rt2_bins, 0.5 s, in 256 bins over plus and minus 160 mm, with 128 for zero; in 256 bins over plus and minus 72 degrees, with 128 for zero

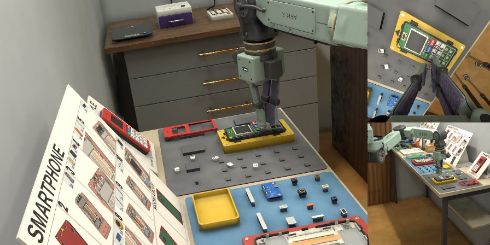R 648 -36 828, 0 0 -100, -86 -51 0, 9. Base. Camera 801 934 1259, 2 -92 -39, -99 4 -14

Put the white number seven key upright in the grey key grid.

0 115 117 123 128 129 89 237 128 128 128
